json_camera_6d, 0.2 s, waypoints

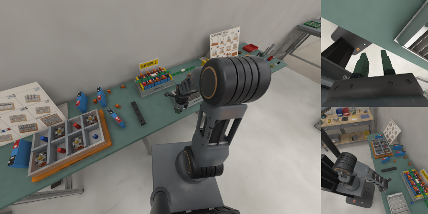R 122 16 719, 0 56 83, 37 -77 52, 32. Base. Head -5 56. Camera 718, 0 -56 -83
{"arm": {"position": [0.122, 0.016, 0.719], "rotation": [-0.928, -0.308, 0.209, 0.372, -0.772, 0.516], "gripper": 0.032}, "base": [0.000, 0.000, 0.000], "head": [-0.088, 0.972]}

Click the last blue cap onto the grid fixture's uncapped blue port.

{"arm": {"position": [0.122, 0.016, 0.719], "rotation": [-0.928, -0.308, 0.208, 0.372, -0.772, 0.516], "gripper": 0.033}, "base": [0.027, 0.001, 0.112], "head": [-0.089, 0.970]}
